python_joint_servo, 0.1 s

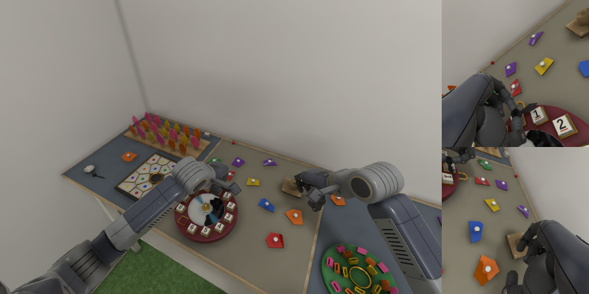R joints 53 45 -66 105 43 -81 5, 504 -200 886, 0 1 -100, 91 42 0, 18, tips 16 24 106, 17 70 108, 6 43 74, -10 40 66, -21 39 60. L joints 33 40 -67 96 20 -71 27, 543 57 845, 8 -2 -100, -95 28 -8, 3, tips 17 -33 106, 18 -58 108, 6 -45 64, -10 -43 57, -22 -42 52. Torso joints 541. Base. Camera 117 -14 1412, 74 12 -66, 14 -99 -2
right.servo_j([0.930, 0.791, -1.148, 1.836, 0.749, -1.415, 0.087])
right.gripper.move(0.018)
right.move_thumb(0.016, 0.024, 0.106)
right.move_index(0.017, 0.070, 0.108)
right.move_middle(0.006, 0.043, 0.074)
right.move_ring(-0.010, 0.040, 0.066)
right.move_little(-0.021, 0.039, 0.060)
left.servo_j([0.577, 0.689, -1.175, 1.680, 0.356, -1.234, 0.468])
left.gripper.move(0.003)
left.move_thumb(0.017, -0.033, 0.106)
left.move_index(0.018, -0.058, 0.108)
left.move_middle(0.006, -0.045, 0.064)
left.move_ring(-0.010, -0.043, 0.057)
left.move_little(-0.022, -0.042, 0.052)
torso.move(0.541)
base.move(0.000, 0.000, 0.000)

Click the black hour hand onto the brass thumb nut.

right.servo_j([0.929, 0.791, -1.148, 1.834, 0.749, -1.414, 0.086])
right.gripper.move(0.019)
right.move_index(0.018, 0.071, 0.108)
right.move_middle(0.006, 0.044, 0.073)
left.servo_j([0.777, 0.596, -1.234, 1.859, 0.394, -1.312, 0.333])
left.gripper.move(0.000)
left.move_thumb(0.017, -0.038, 0.103)
left.move_index(0.019, -0.051, 0.105)
left.move_middle(0.006, -0.045, 0.063)
left.move_little(-0.022, -0.042, 0.051)
